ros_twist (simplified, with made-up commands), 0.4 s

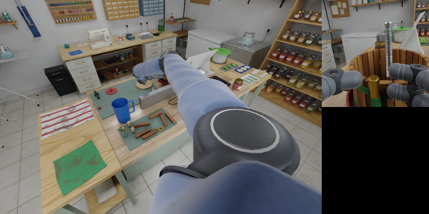R 825 -1022 176, 2 -99 -11, -99 0 -13, 33, tips 0 -29 159, 15 27 160, -15 27 160. Base. Head -53 43. Camera 108 -77 812, 44 -58 -69, -80 -60 0

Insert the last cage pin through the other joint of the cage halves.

twist: {linear: {x: 0.000, y: 0.061, z: 0.096}, angular: {x: 0.01, y: -0.02, z: -0.02}}
gripper: {position: 0.033}
thumb: {thumb_x: 0.000, thumb_y: 0.000, thumb_z: 0.000}
index: {index_x: 0.000, index_y: 0.000, index_z: 0.000}
middle: {middle_x: 0.000, middle_y: 0.000, middle_z: 0.000}
cmd_vel: {linear: {x: 0.000, y: 0.000}, angular: {z: 0.000}}
head: {pan: 0.00, tilt: 0.00}
